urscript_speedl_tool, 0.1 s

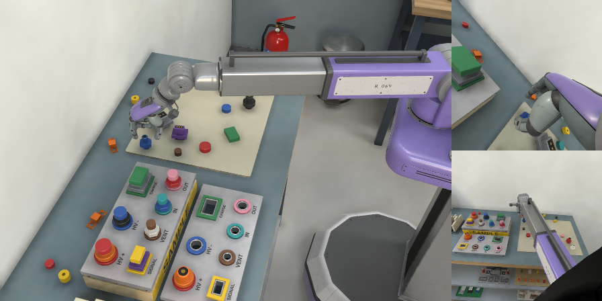R -222 967 980, 0 100 0, -100 0 1, 25, tips 15 17 122, 15 78 123, 6 36 87, -9 32 78, -18 32 70. Base. Camera 1086, 1 72 69, 100 -1 0

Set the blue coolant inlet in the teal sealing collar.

speedl(in_tool([-0.137, 0.047, 0.074, -0.04, 0.02, -0.07]), a=5)
rq_move(185)
set_thumb([0.000, 0.000, 0.000])
set_index([0.000, 0.000, 0.000])
set_middle([0.000, 0.000, 0.000])
set_ring([0.000, 0.000, 0.000])
set_little([0.000, 0.000, 0.000])
set_base([0.000, 0.000, 0.00])
